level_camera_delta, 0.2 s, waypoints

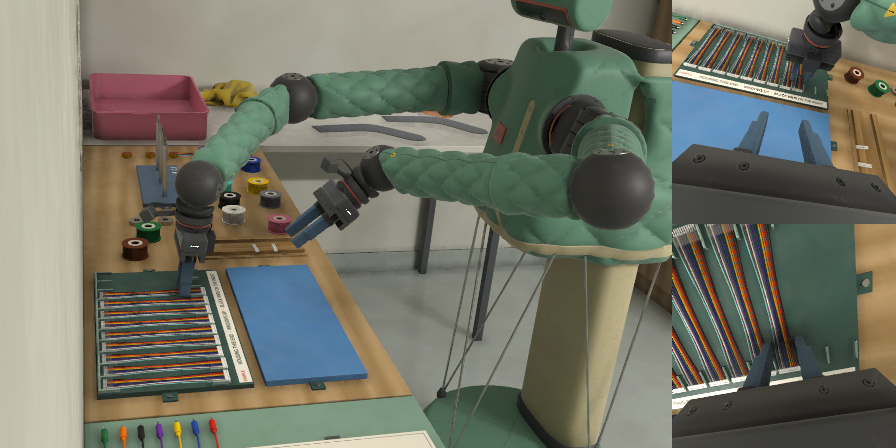R -231 739 1466, -11 99 -3, -27 0 96, 32. L -23 623 1482, -74 64 -20, -26 0 96, 44. Base. Camera 1545, 3 37 93, 100 -9 0

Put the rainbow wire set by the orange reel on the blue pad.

R500500500 L500500500 B500500500
